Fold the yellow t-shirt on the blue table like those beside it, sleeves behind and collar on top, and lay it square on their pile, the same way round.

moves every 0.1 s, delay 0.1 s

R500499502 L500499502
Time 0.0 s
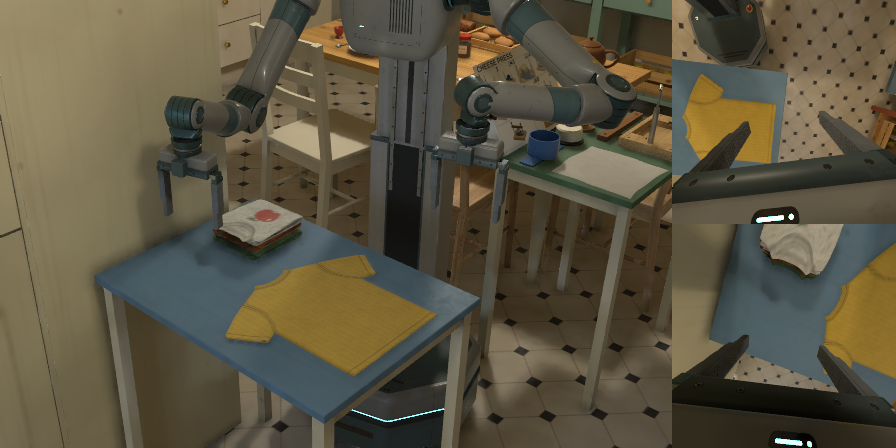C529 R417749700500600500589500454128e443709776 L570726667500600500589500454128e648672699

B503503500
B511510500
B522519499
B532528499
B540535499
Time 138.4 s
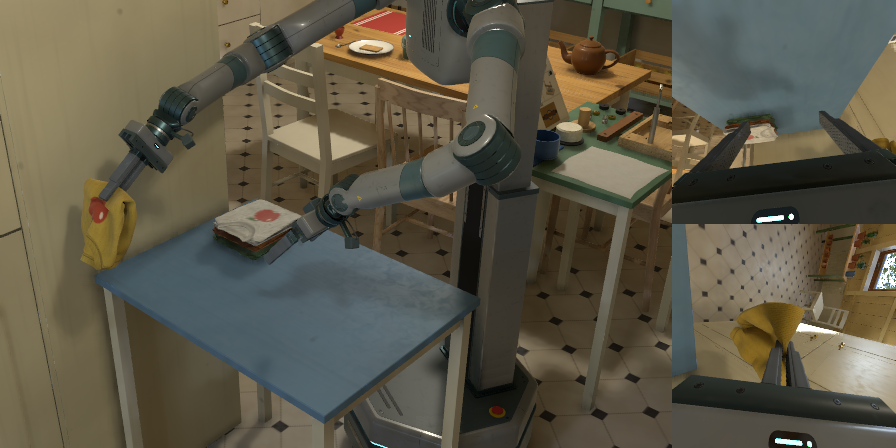C529 R375722673445558439461418457007e459672785 L474758684450574545433500426128e569664615

R502498502
R502499502 L501498502
R502502502e502502496 Le496499499
R502506502e502507496 Le497502498
R502511502e501511496 Le499505498
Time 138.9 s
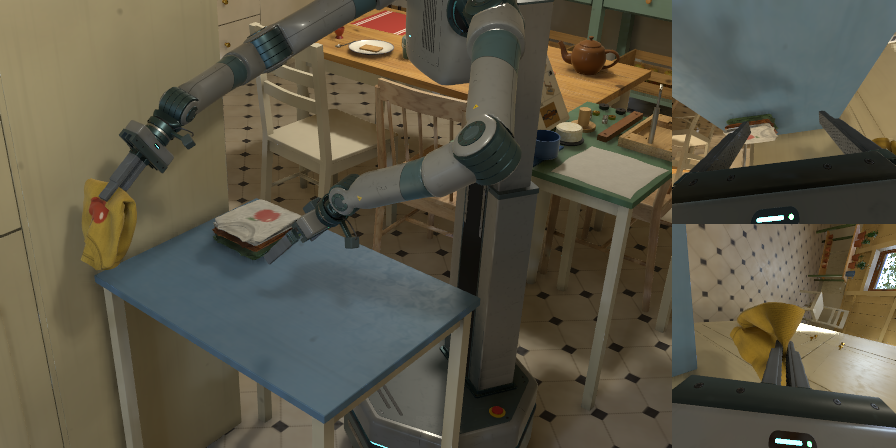C529 R375722673445558439461418457007e459672785 L474758684450574545433500426128e569663615

R501514502e501515496 Le501508497
R501517502e502518495 Le502509497
R501520502e502521495 Le502511497
R502522502e502523495 Le503512497
R502523502e502524496 Le503513497
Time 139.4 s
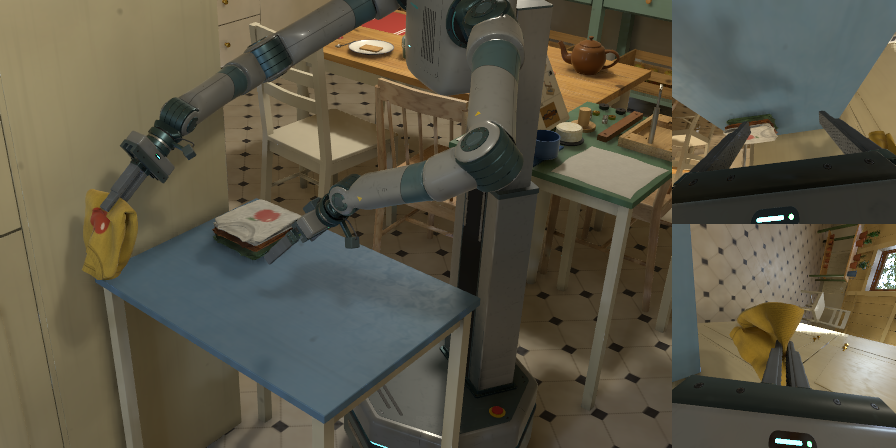C529 R375729673445558439461418457007e459679785 L474758684450575544433499426128e570667613

R502524502e502524496 Le503513497
R502524502e502524495 Le503513497
R501523502e502524495 Le502513497
R502522501e501524496 Le502514497
R502520502e501522496 Le502513498
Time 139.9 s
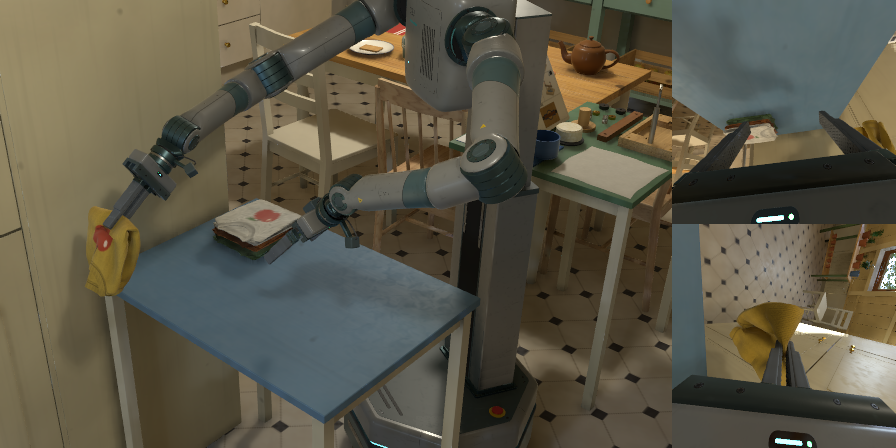C529 R375740673445558439461418457007e459690785 L474758684450574544433499426128e572672612

R502517502e501518496 Le502512498
R501513502e502514496 L501499502e501510499
R502510502e502511495 Le499508499
R501506502e502507495 L501500502
Re502503496
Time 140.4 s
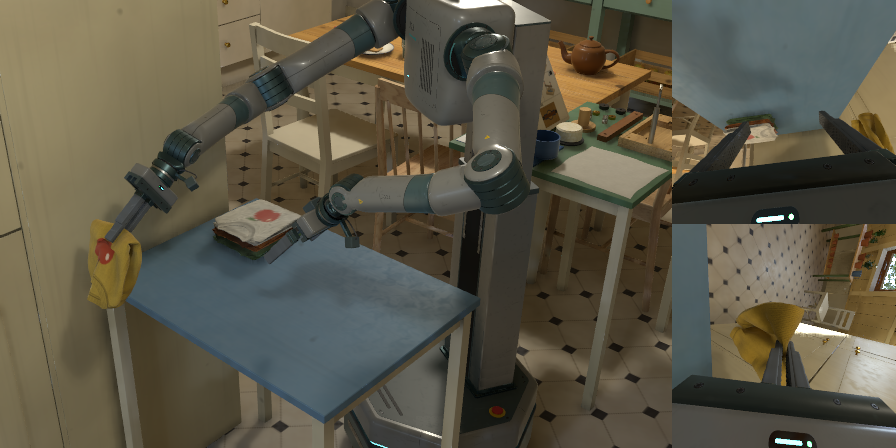C529 R375748673445558439461418457007e459698785 L474758684450574544433499426128e574677611

hold
hold
hold
hold
hold
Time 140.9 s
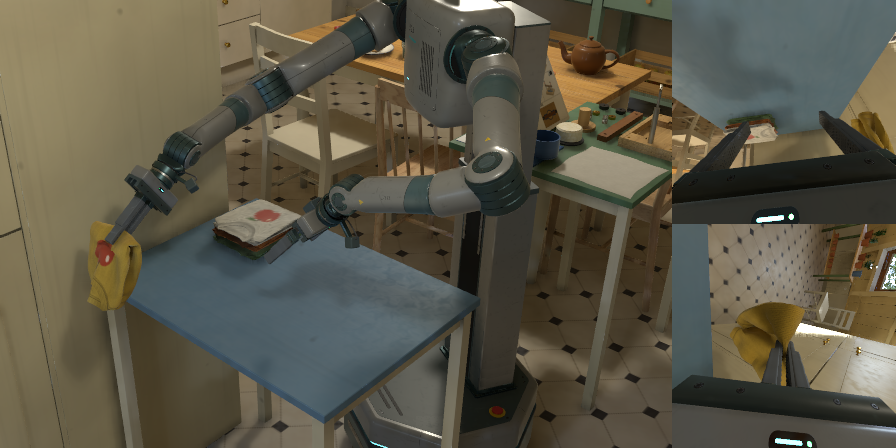C529 R375749673445558439461418457007e459699785 L474758684450574545433500426128e574678610

hold
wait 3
R502500501 L501498502
R502503501e502503496 Le498502500
R502507502e502508496 Le499505499
R502511502e501513497 Le500508499
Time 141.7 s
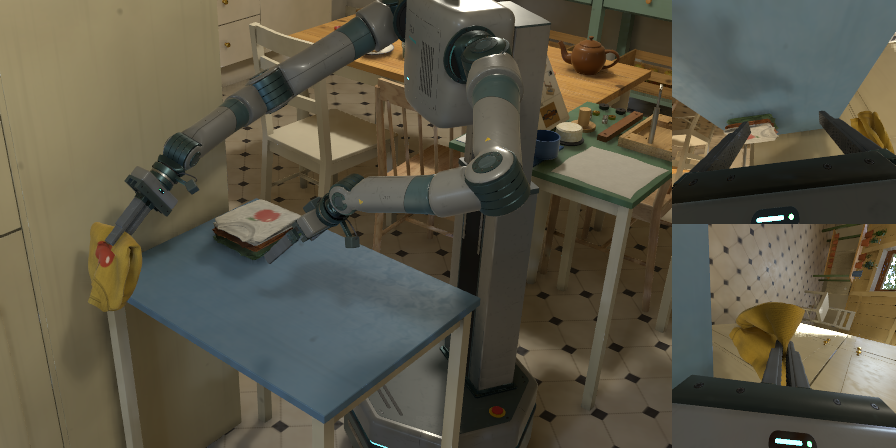C529 R375750673445558439461418457007e459700785 L474758684450574545433500426128e574678610

R501515502e502516496 L500498501e501510499
R501518502e502519496 L500498501e501512499
R501520502e502521496 Le502514499
R502522502e502523496 Le502515499
R502524502e502524496 Le502515499
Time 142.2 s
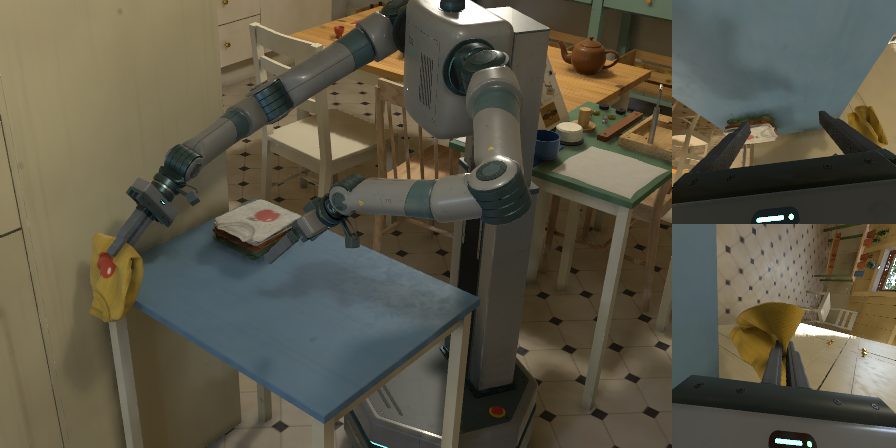C529 R375758673445558439461418457007e459707785 L474758684450575544433499426128e575682610

R502524502e502524496 Le501516499
R501523501e502524496 Le501516499
R501521501e501523496 Le501516499
R501519501e501521496 Le501515499
R502516502e501518497 L501499502e500513499
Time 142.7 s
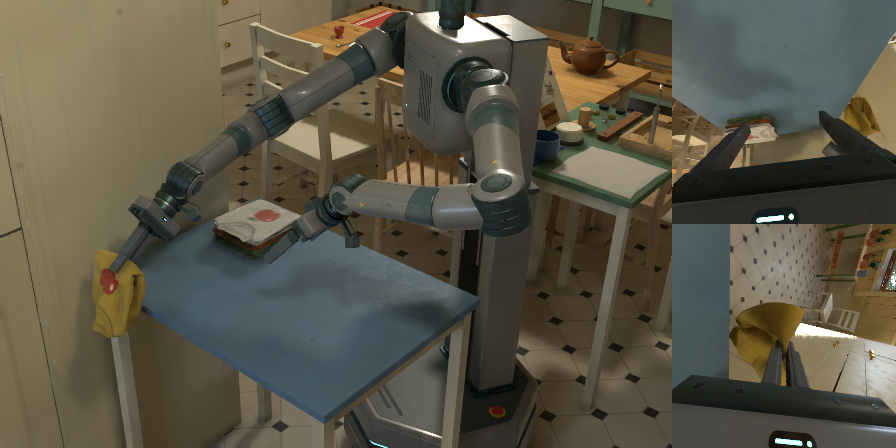C529 R375769673445558439461418457007e459718785 L474758684450575544433500426128e577688609

R502513502e502514497 Le499511500
R502509502e502510496 L501500502
R501505502e502506496
Re502502496
hold
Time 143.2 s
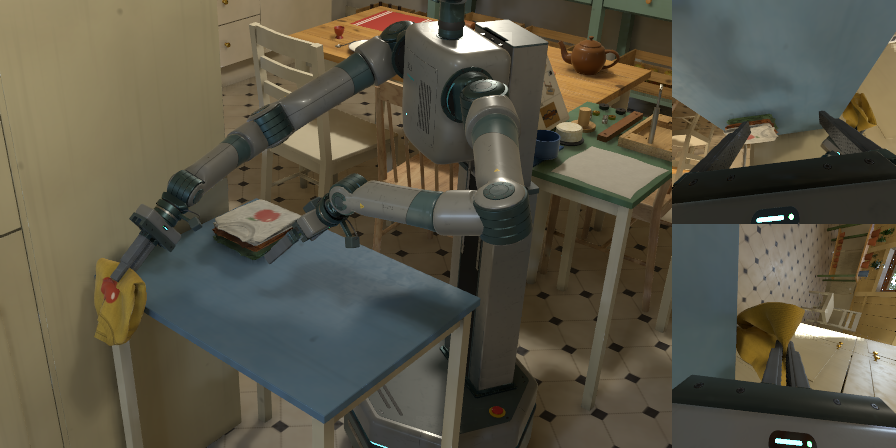C529 R375774673445558439461418457007e459724785 L474758684450575544433500426128e578693609

hold
R502502502
R503505502
R503508503
R503509503499500501500
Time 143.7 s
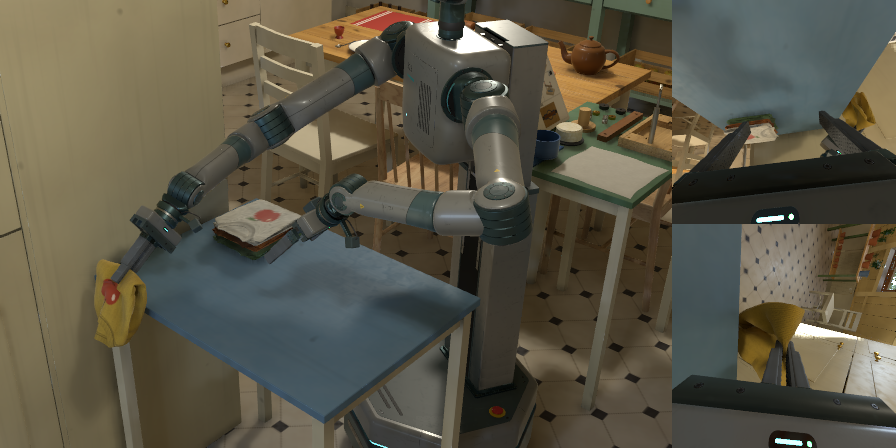C529 R375775673445558439461418457007e459725785 L474758684450574544433500426128e578693609

R504511504
R505512504
R506513506
R507513507
R508512509
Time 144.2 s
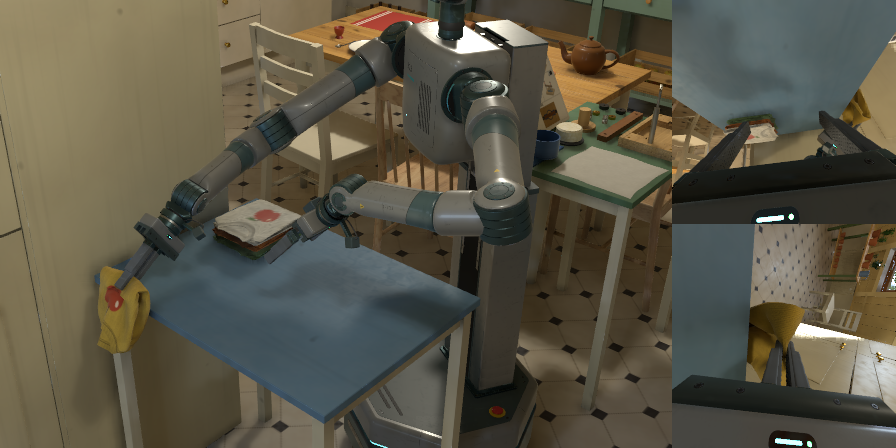C529 R377781675445557439462418458007e461728786 L474758684450574545433500426128e578693609

R510511511
R512509514
R514507515e498512519
R515505517
R515503516
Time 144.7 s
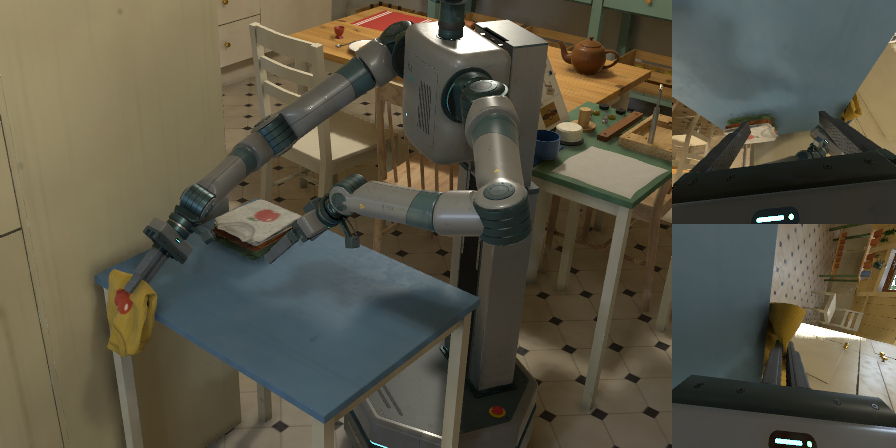C529 R381786679445557439462418458007e461734793 L474758684450574545433500426128e578693609

R515503517
R514502516
R514500516
R513500515
R512499514
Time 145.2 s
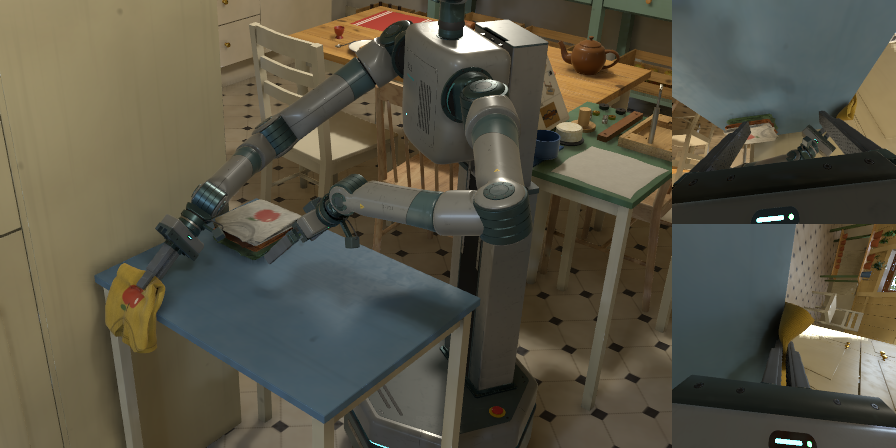C529 R387787686445557439462418458007e461740803 L474758684450574545433500426128e578693609

R511499513
R511499512
R509498510e499503510
R508499509e498501508
R507499507
